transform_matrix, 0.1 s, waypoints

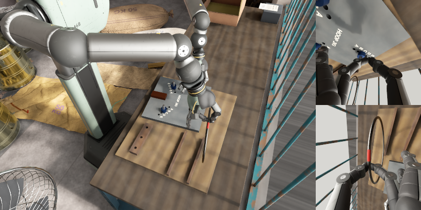R 739 -46 261, 39 9 -92, -86 -33 -39, 0, tips 0 -4 143, 23 79 145, 0 3 145, -23 79 145. L 569 210 104, 26 -32 -91, 65 76 -9, 0, tips 0 8 144, 23 -91 138, 0 -6 146, -23 -91 138. Base. Camera 877 -510 929, -39 49 -78, 82 57 -6
right matrix: 0.335 -0.859 0.388 0.739 -0.941 -0.328 0.088 -0.046 0.052 -0.394 -0.918 0.261; gripper: 0.000; thumb: 0.000 -0.004 0.143; index: 0.023 0.079 0.145; middle: 0.000 0.003 0.145; ring: -0.023 0.079 0.145
left matrix: -0.719 0.647 0.255 0.569 0.568 0.758 -0.321 0.210 -0.401 -0.086 -0.912 0.104; gripper: 0.000; thumb: 0.000 0.008 0.144; index: 0.023 -0.091 0.138; middle: 0.000 -0.006 0.146; ring: -0.023 -0.091 0.138
base: 0.000 0.000 0.000

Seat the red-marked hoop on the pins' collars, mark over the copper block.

right matrix: 0.278 -0.869 0.409 0.766 -0.960 -0.261 0.099 -0.043 0.021 -0.420 -0.907 0.261; thumb: 0.000 -0.001 0.142; middle: 0.000 -0.004 0.142; ring: -0.023 0.078 0.145
left matrix: -0.726 0.637 0.259 0.569 0.560 0.766 -0.316 0.209 -0.400 -0.085 -0.913 0.104; thumb: 0.000 0.007 0.143; index: 0.023 -0.090 0.138; middle: 0.000 -0.004 0.145; ring: -0.023 -0.090 0.138
base: 0.000 0.000 -0.001
